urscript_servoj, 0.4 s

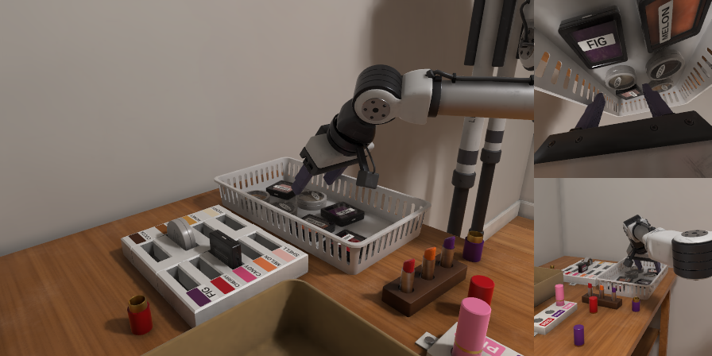R joints -35 82 90 101 -108 -63 45, 691 -271 50, -17 -59 -79, 96 -27 -1, 66. Torso joints 573. Camera 1246 111 316, -69 -63 -36, -66 75 -3
servoj([-0.6124, 1.4255, 1.5737, 1.7687, -1.8858, -1.1009, 0.7903])
rq_move(101)
set_torso([0.573])

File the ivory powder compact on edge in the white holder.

servoj([-0.6136, 1.3968, 1.6244, 1.7569, -1.8591, -1.0613, 0.8173])
